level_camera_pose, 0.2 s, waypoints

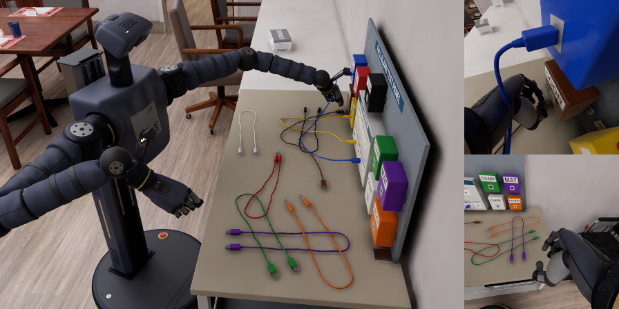R -140 717 822, 26 87 43, 85 0 -53, 14, tips 18 26 107, 18 67 108, 6 43 75, -10 40 67, -21 39 59. L 450 897 1650, 49 87 -10, -13 -4 -99, 0, tips 17 -40 106, 20 -51 108, 7 -43 68, -10 -41 60, -21 -40 55. Base. Camera 941, -2 57 82, 100 4 0
R465679456526587543585500447014t500500500i500500500m500500500r500500500l500500500 L613724662549587490487496401000t500500500i500500500m500500500r500500500l500500500 B500500500

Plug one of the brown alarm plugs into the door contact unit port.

R465679456526587543585500447015 L611724663549587490487496401000t500498499i500501499m500500501
